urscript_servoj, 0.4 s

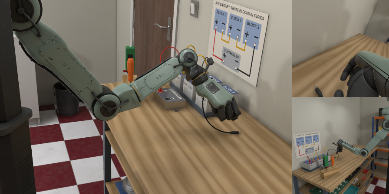R joints 43 31 84 -38 -89 82, 493 -555 933, 25 -26 -93, -60 -80 6, 14, tips 22 33 129, 23 80 131, 8 53 90, -13 48 79. Torso joints 636. Base. Camera -733 -627 1530, 87 27 -40, 32 -95 4
servoj([0.7504, 0.5410, 1.4700, -0.6611, -1.5558, 1.4312])
rq_move(224)
set_thumb([0.022, 0.033, 0.129])
set_index([0.023, 0.080, 0.131])
set_middle([0.008, 0.053, 0.090])
set_ring([-0.013, 0.048, 0.079])
set_torso([0.636])
set_base([0.000, 0.000, 0.0000])

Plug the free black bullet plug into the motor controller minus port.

servoj([0.7254, 0.6405, 1.1895, -0.6863, -1.5796, 1.7958])
set_thumb([0.022, 0.032, 0.129])
set_index([0.023, 0.080, 0.130])
set_middle([0.007, 0.053, 0.090])
